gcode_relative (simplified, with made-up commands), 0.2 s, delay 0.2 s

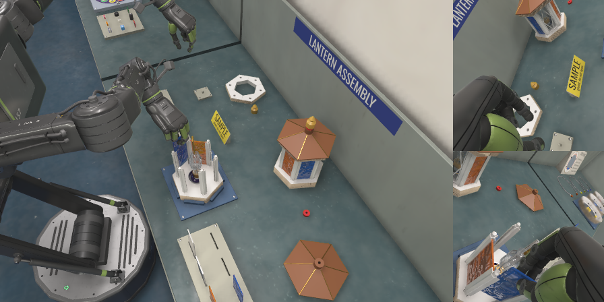R 471 -16 955, 4 -8 -100, 71 -70 9, 0, tips 15 41 124, 24 54 125, 7 54 125, -10 43 56, -22 41 51. L 500 340 1011, 0 0 -100, -87 50 0, 12, tips 15 -27 125, 15 -66 125, 6 -43 74, -10 -40 66, -22 -39 59. Base. Camera 547 -664 1731, 6 60 -80, 100 -10 0

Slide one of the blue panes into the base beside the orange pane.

T1 G91 G1 X0.1 Y-0.1 Z-12.2 A0.0 B0.0 C0.0 S0.3
T2 G91 G1 X0.0 Y0.0 Z0.0 A0.0 B0.0 C0.0 S12.0
